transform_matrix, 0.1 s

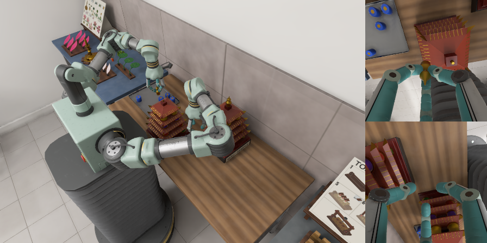R 428 -198 248, 0 -1 -100, -71 70 0, 41, tips 0 -29 146, 25 14 147, -25 14 147. L 421 108 302, 1 0 -100, 31 -95 1, 11, tips 0 12 146, 13 -8 147, -12 -7 146. Base. Camera -65 -787 1118, 39 56 -73, 78 -63 -6
right matrix: -0.704 -0.710 -0.003 0.428 -0.710 0.704 -0.005 -0.198 0.006 -0.001 -1.000 0.248; gripper: 0.041; thumb: 0.000 -0.029 0.146; index: 0.025 0.014 0.147; middle: -0.025 0.014 0.147
left matrix: 0.950 0.312 0.006 0.421 0.312 -0.950 -0.005 0.108 0.005 0.006 -1.000 0.302; gripper: 0.011; thumb: 0.000 0.012 0.146; index: 0.013 -0.008 0.147; middle: -0.012 -0.007 0.146
base: 0.000 0.000 0.000

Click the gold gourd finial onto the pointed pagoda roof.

right thumb: 0.000 -0.028 0.146
left matrix: 0.950 0.312 0.006 0.413 0.312 -0.950 -0.007 0.062 0.003 0.008 -1.000 0.325; gripper: 0.000; thumb: 0.000 0.003 0.142; index: 0.000 0.000 0.140; middle: -0.001 0.000 0.139
